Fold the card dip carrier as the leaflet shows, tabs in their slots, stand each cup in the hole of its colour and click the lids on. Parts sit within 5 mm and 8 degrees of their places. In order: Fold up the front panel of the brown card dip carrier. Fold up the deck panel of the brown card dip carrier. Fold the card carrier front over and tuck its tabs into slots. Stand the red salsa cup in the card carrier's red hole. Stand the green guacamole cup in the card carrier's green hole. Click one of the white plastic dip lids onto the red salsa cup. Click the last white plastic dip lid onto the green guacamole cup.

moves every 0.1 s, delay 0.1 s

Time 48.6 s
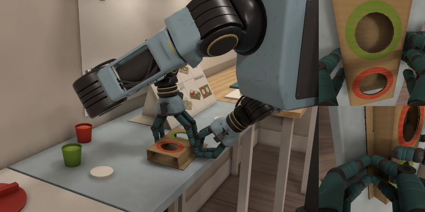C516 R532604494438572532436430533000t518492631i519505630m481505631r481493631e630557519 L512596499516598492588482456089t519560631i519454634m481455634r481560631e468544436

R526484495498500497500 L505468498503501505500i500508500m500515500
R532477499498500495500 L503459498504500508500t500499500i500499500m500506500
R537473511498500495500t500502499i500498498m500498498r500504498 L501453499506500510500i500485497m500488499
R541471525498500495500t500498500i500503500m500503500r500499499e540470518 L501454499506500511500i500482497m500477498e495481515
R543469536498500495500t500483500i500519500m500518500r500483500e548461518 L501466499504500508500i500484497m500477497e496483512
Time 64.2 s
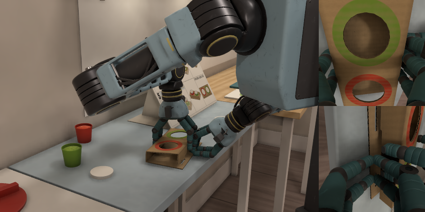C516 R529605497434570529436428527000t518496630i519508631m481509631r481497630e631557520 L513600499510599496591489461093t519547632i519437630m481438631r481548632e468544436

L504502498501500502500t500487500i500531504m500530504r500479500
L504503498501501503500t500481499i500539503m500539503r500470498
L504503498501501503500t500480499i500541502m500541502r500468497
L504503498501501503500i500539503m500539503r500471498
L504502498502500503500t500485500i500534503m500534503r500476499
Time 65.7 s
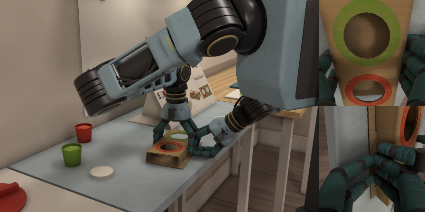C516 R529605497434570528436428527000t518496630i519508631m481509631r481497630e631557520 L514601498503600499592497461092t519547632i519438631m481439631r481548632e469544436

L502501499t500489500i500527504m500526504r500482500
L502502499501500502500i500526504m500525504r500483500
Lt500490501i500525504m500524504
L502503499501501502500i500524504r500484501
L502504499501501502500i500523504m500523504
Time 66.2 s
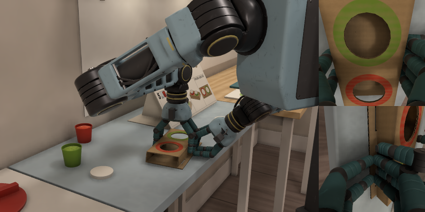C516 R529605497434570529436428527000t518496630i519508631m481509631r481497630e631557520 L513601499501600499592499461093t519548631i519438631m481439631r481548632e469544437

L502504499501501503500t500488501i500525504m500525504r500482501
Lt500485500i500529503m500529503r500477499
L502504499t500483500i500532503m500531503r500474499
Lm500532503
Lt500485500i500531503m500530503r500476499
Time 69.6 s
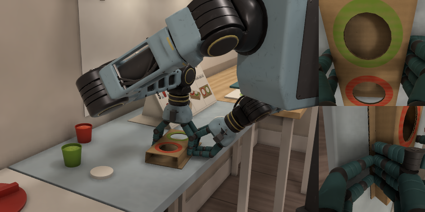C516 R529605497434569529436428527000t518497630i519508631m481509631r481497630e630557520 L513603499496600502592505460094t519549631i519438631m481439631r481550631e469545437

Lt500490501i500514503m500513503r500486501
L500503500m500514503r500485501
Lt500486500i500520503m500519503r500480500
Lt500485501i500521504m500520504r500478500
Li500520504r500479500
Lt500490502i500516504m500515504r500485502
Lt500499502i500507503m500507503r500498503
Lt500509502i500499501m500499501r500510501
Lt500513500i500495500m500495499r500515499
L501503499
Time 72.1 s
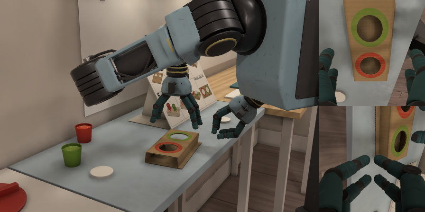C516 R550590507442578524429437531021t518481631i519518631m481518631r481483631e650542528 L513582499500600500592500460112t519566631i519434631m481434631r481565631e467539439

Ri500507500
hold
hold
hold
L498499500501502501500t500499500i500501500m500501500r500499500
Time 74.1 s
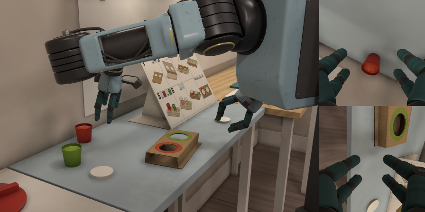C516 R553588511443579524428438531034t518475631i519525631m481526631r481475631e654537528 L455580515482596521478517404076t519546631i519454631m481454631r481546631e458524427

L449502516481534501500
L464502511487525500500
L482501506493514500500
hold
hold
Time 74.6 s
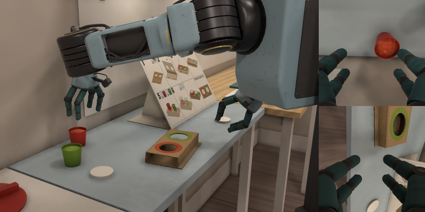C516 R553588511443579524428438531034t518475631i519525631m481526631r481475631e654537528 L441581519488599508448501415076t519546631i519454631m481454631r481546631e460524438

hold
hold
L497504490
L493508480
L490511472
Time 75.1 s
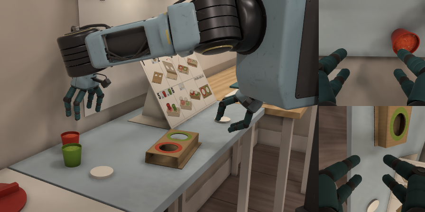C516 R553588512443579524428438531034t518475631i519525631m481526631r481475631e654537528 L440582517487599509448501415076t519546631i519454631m481454631r481546631e460524436

L489513470
L489515473
L491517477
L493520485
L496522493m500501500
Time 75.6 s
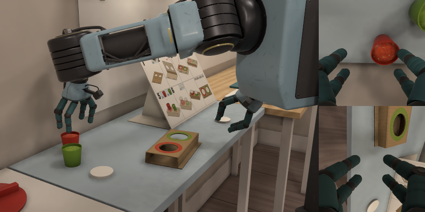C516 R553588511443579524428438531034t518475631i519525631m481526631r481475631e654537528 L436589507487599509448501415076t519546631i519454631m481454631r481546631e458524427

L497521498t500496500i500506500m500506500r500494500
L498518500t500497500i500503500m500503500r500497500
L499511500t500496500i500505500m500505500r500495500
Lt500499500i500500499m500499500r500500499
Li500499500m500499500r500501500
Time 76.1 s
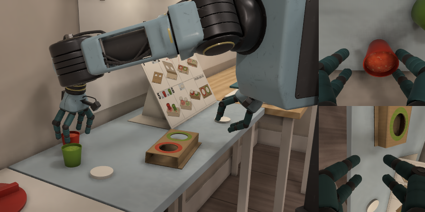C516 R553588511443579524428438531034t518475631i519525631m481526631r481475631e654537528 L435595506487599508448501415068t519543631i519458631m481458631r481542631e459527428

Lt500494500i500506500m500506500r500494500
Lt500488500i500512500m500512500r500488500
Lt500496500i500512500m500512500r500488500
Lt500504500i500512500m500512500r500488500
Li500512500m500512500r500488500
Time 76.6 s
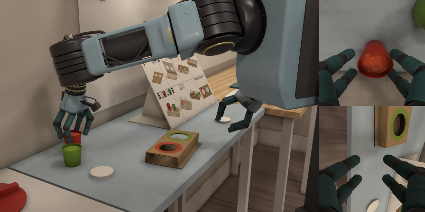C516 R553588511443579524428438531034t518475631i519525631m481526631r481475631e654537528 L435596506487599509448501415052t519537631i519469631m481469631r481531631e459527428

Lt500499500i500505500m500505500r500499500
Lt500492500i500503499m500503499r500497499
Lt500488499i500507498m500506498r500492498
Lt500490499i500510497m500509497r500488497
hold
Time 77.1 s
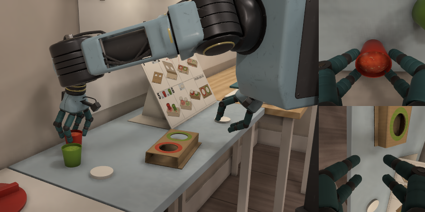C516 R553588511443579524428438531034t518475631i519525631m481526631r481475631e654537528 L435596506487599508448501415040t519531631i519474631m481476630r481528631e459527428

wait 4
L502498499
Lm500506498
hold
L501498499
hold
hold
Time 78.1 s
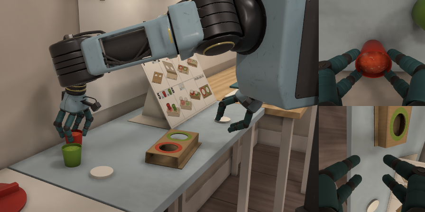C516 R553588511443579524428438531034t518475631i519525631m481526631r481475631e654537528 L435595506487599508448501415040t519531631i519475631m481477630r481527631e459527428

L502489499
L503478499
L507464498
L512456497500501500500
L523459494500503500500
L534469490500506500500m500506499
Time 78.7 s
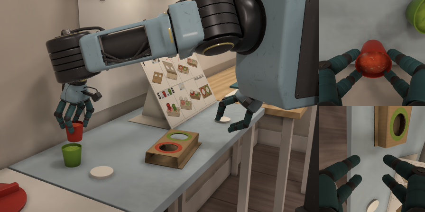C516 R553588511443579524428438531034t518475631i519525631m481526631r481475631e654537528 L437584506487599509448501415040t519531631i519475631m481477630r481527631e458523425

L545482487500508500500
L552491485499510500500
L557497484499511500500e498494487
L559499483499511499500e499497490
L560499482500511499500t500496499e500499492
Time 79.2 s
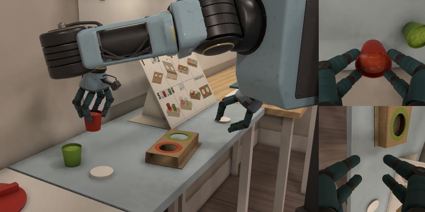C516 R553588511443579524428438531034t518475631i519525631m481526631r481475631e654537528 L456578501487599511437500422040t519531631i519475631m481477630r481527631e457520419

L560499482499511499500e500501496
L560500482499512499500e500502499
L560500483499512499500
L560500483500512499500
L560500482500511499500
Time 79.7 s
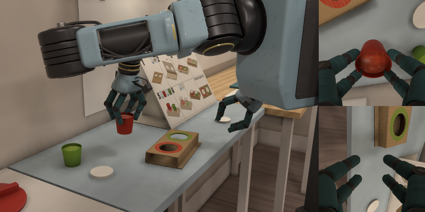C516 R553588511443579524428438531034t518475631i519525631m481526631r481475631e654537528 L480578495489599512426500433040t519530630i519474631m481477630r481527631e457521418

L559500483500511499500
L557502483499511499500
L550509486499508499500
L540516488499505499500
L525514492
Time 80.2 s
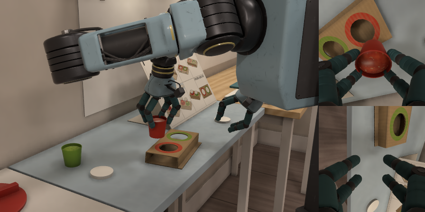C516 R553588511443579524428438531034t518475631i519525631m481526631r481475631e654537528 L503580489491599513417500444040t519530630i519474631m481477630r481527631e458526425

L513508495
hold
hold
hold
hold
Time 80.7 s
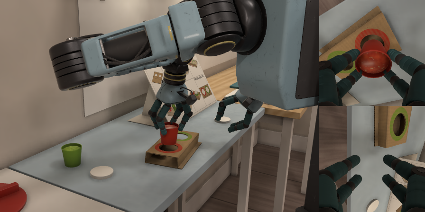C516 R553588511443579524428438531034t518475631i519525631m481526631r481475631e654537528 L507583488492599513416501445040t519530630i519474631m481477630r481527631e459528426

hold
hold
L500500499
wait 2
L500508501
L501516502
L501523501
L501525500
L501523499i500510497
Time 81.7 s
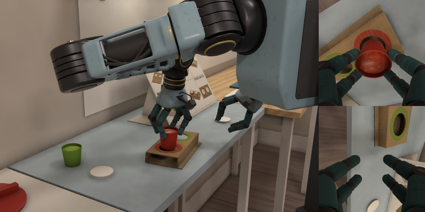C516 R553588511443579524428438531034t518475631i519525631m481526631r481475631e654537528 L507588489492599513416500445040t519530630i519474631m481477630r481527631e460531426

L501519499t500497500i500507498m500505499r500492498
L501512499t500499500i500502500m500502500r500497500
Lt500501500i500499500m500499500r500501500
Lt500503500i500497500m500497500r500503500
Lt500505500i500495500m500495500r500505500
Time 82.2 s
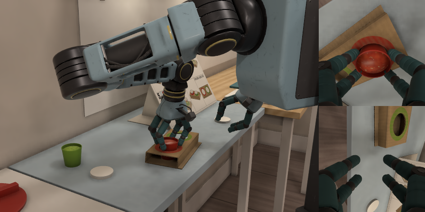C516 R553588511443579524428438531034t518475631i519525631m481526631r481475631e654537528 L507595489492599513416501445042t519531631i519473631m481476630r481528631e460532425

Lt500515500i500483500m500480500r500516500
Lt500510500i500485500m500483500r500514500
Li500489500m500487500r500510500
Li500496500m500495500r500503500
hold
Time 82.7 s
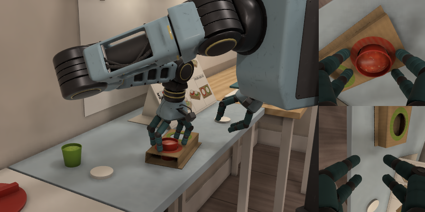C516 R553588511443579524428438531034t518475631i519525631m481526631r481475631e654537528 L507595489492599513416501445069t519543631i519458631m481458631r481543631e460532425

L500498499t500503500i500496500m500496500r500503500
L501490498
L502479496i500497500r500503500
L504466495e495487501
L504460494e495484502
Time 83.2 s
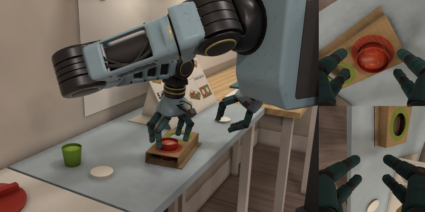C516 R553588511443579524428438531034t518475631i519525631m481526631r481475631e654537528 L508589488492599513416501445075t519546631i519454631m481454631r481545631e460530425

L503468495
hold
hold
L501498499
hold
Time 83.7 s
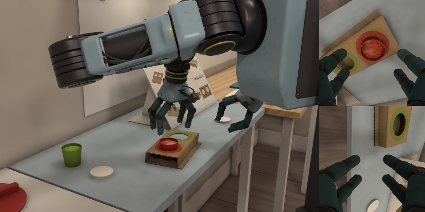C516 R553588511443579524428438531034t518475631i519525631m481526631r481475631e654537528 L509581487492599513416501445076t519546631i519454631m481454631r481546631e459527426

L501499499
hold
L497499499
L479499497500497500500
L458499494500493500500
L442499491500490500500
L434499490501489501500
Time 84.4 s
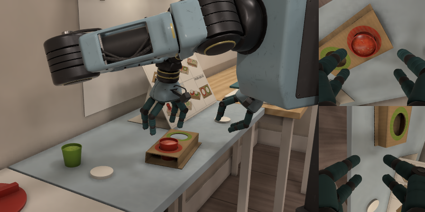C516 R553588511443579524428438531034t518475631i519525631m481526631r481475631e654537528 L498581485492599512420501440076t519546631i519454631m481454631r481546631e457523417

L432499490501489501500
L433498491500489501500
L433498491500489501500
L433498491500488501500
L433499490500488500500
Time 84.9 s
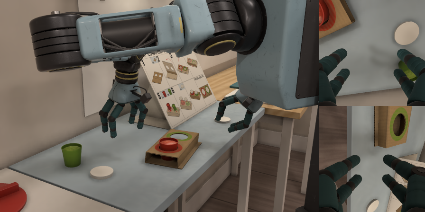C516 R553588511443579524428438531034t518475631i519525631m481526631r481475631e654537528 L470581481490599511430501429076t519546631i519454631m481454631r481546631e458514401

L433499490500488500500
L433498490500489501500
L437498491500489501500
L455498493
L476499496
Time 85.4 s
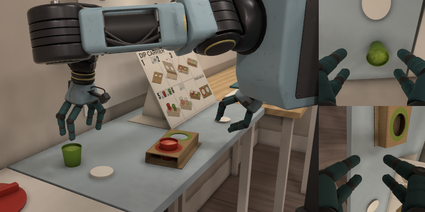C516 R553588511443579524428438531034t518475631i519525631m481526631r481475631e654537528 L443581477489599509442501418076t519546631i519454631m481454631r481546631e459511397

hold
hold
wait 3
L502499500
hold
hold
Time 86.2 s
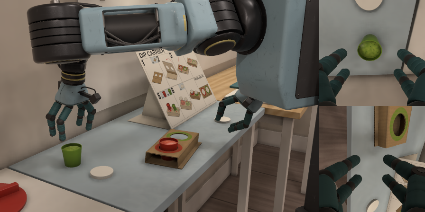C516 R553588511443579524428438531034t518475631i519525631m481526631r481475631e654537528 L441581476488599509443500418076t519546631i519454631m481454631r481546631e459511397

L502511502
L502523504
L501531504
L500531503t500498500i500501500m500501500
L499527502t500495500i500506500m500507500r500494500
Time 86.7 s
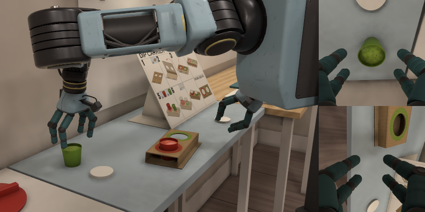C516 R553588511443579524428438531034t518475631i519525631m481526631r481475631e654537528 L441589478488599509443500418075t519546631i519454631m481454631r481546631e459514400

L499522501t500497500i500503500m500503500r500497500
L500514501t500495500i500506500m500506500r500494500
Lt500500501i500499500m500499500r500500499
Li500499500r500501500
Lt500493500i500506500m500506500r500494500
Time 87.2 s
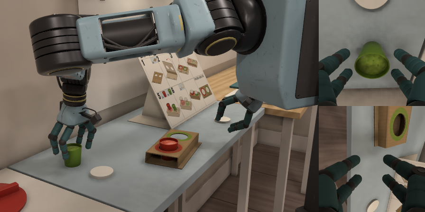C516 R553588511443579524428438531034t518475631i519525631m481526631r481475631e654537528 L440595478488599509443500418068t519542631i519458631m481458631r481542631e458516402

Lt500489500i500512500m500512500r500488500
Lt500489500i500512500m500512500r500488500
Lt500488500i500512500m500512500r500488500
Lt500488500i500512500m500512500r500488500
Lt500499500i500502500m500501500r500498500
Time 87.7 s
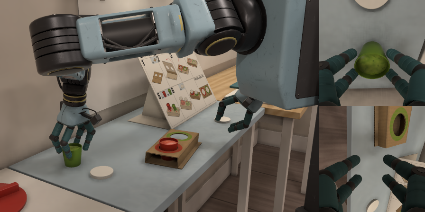C516 R553588511443579524428438531034t518475631i519525631m481526631r481475631e654537528 L440595478488599509443500418036t519526631i519473631m481471631r481529631e458516402

Lt500500499i500503499m500506499r500494499
Lt500498498i500505498m500509497r500491497
Li500506498m500509498r500491498
Lr500492498
hold
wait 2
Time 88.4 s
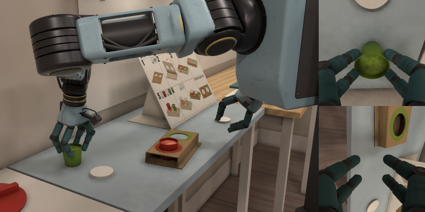C516 R553588511443579524428438531034t518475631i519525631m481526631r481475631e654537528 L441595478488599509443500418034t519526630i519475630m481472631r481529631e458516402

L502487500i500504499
L504475500
L508461502
L514455504500501500500i500505499r500491498
L527460509500505500500t500497500i500506499m500510498r500489498
L539472514500510500500t500496499i500508498m500511497r500488497
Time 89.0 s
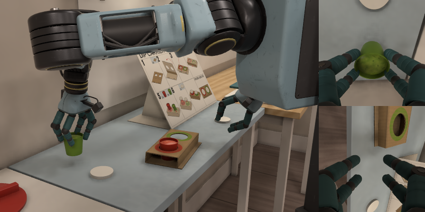C516 R553588511443579524428438531034t518475631i519525631m481526631r481475631e654537528 L443583480488599509442501418034t519526630i519475630m481472631r481529631e459513400

L550484518500513500500m500512497r500487497
L557493521500515500500
L560497522500516500500e496511526
L562499522500517500500
L561498522500518500500
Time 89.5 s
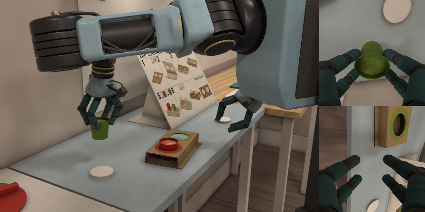C516 R553588511443579524428438531034t518475631i519525631m481526631r481475631e654537528 L464578488489599511428500431033t519525630i519475630m481472631r481529631e457516408

L562499521500518499500
L561499522500517499500
L561499522500517499500
L561499522501517500500t499496499
L562499522501517500500
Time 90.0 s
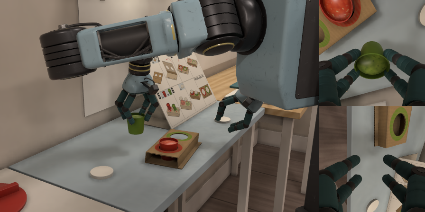C516 R553588511443579524428438531034t518475631i519525631m481526631r481475631e654537528 L489578498493599513413500451033t519525630i519475630m481472631r481529631e458524425

L561499521501517500500e515514550
L560501521500516499500e518512550
L552508518500513499500
L542515514500508499500
L526514508
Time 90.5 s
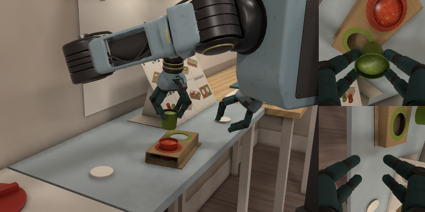C516 R553588511443579524428438531034t518475631i519525631m481526631r481475631e654537528 L512580508496599514404500471033t519525630i519476630m481472631r481529631e464530444

L513508503501502500500
L505503500
hold
hold
hold
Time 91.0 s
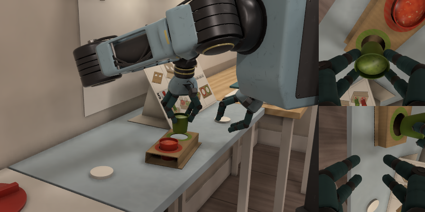C516 R553588511443579524428438531034t518475631i519525631m481526631r481475631e654537528 L517583510496599515404500474033t519525630i519476630m481472631r481529631e466531446

hold
hold
L499499498
hold
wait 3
L501508498
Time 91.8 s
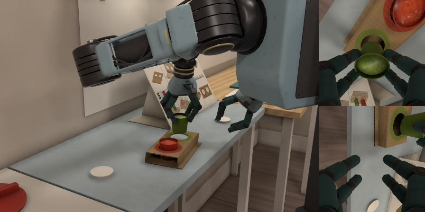C516 R553588511443579524428438531034t518475631i519525631m481526631r481475631e654537528 L517583509496599515404501474033t519525630i519476630m481472631r481529631e466531446

L501516497
L501523496
L500525497
L500523498
L500519499t500497500i500506499m500509498r500490498
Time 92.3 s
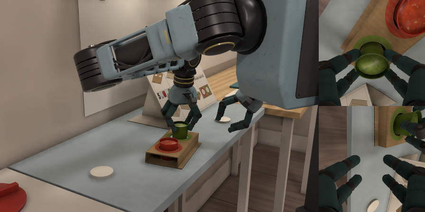C516 R553588511443579524428438531034t518475631i519525631m481526631r481475631e654537528 L517591509496599515404500473033t519525630i519476630m481472631r481529631e466535445

L501512499t500499500i500502500m500503500r500497500
Lt500501500i500499500m500499500r500501500
Lt500503500i500497500m500497500r500503500
Lt500505500i500495500m500495500r500505500
Lt500517500i500482500m500484500r500515500
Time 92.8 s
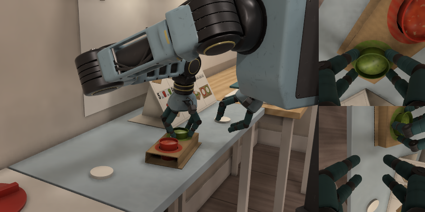C516 R553588511443579524428438531034t518475631i519525631m481526631r481475631e654537528 L517595509496599515404500474039t519528630i519473631m481469631r481532631e467536444

Li500484500m500487500r500513500
Lt500510500i500488500m500491500r500508500
hold
hold
L500498499t500504501i500496501m500497500r500503500
L501490498
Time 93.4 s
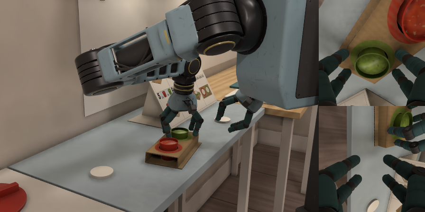C516 R553588511443579524428438531034t518475631i519525631m481526631r481475631e654537528 L517595509496599515404501474069t519543631i519457631m481457631r481543631e467536444

L501479496t500503500i500497500
L501466494
L502460493
L502468494
hold
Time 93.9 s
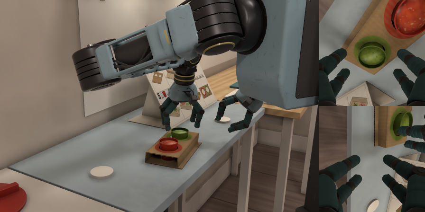C516 R553588511443579524428438531034t518475631i519525631m481526631r481475631e654537528 L517584507496599516404501473076t519546631i519454631m481454631r481545631e465532444

hold
L500498499
hold
hold
L482502485499515501500
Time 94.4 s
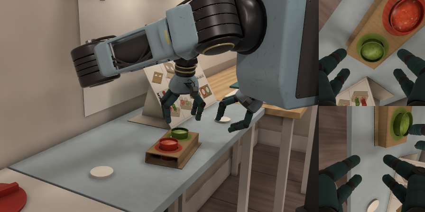C516 R553588511443579524428438531034t518475631i519525631m481526631r481475631e654537528 L517581507496599515404501474076t519546631i519454631m481454631r481545631e465531445

L464505472497531502500
L450508460496542502500
L445509456496546502500
L444509456496547503500
L444509457495548503500
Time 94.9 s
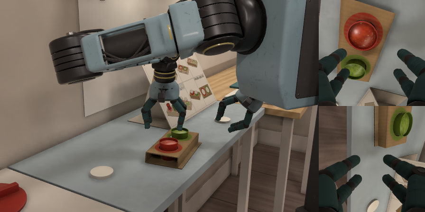C516 R553588511443579524428438531034t518475631i519525631m481526631r481475631e654537528 L499584492501599512404498526076t519546631i519454631m481454631r481546631e458524422

L445509457495549504500
L445509457495549504500
L445508456496548504500
L445508456496548503500
L445508456495548503500
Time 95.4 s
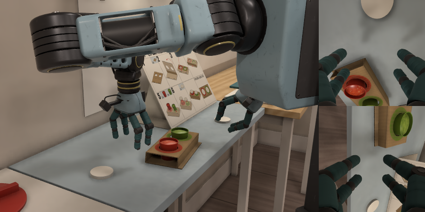C516 R553588511443579524428438531034t518475631i519525631m481526631r481475631e654537528 L477588474502600504443498582076t519546631i519454631m481454631r481546631e459513400

L448508459495546503500
L463506471497533503500
L480502484498519502500
hold
hold
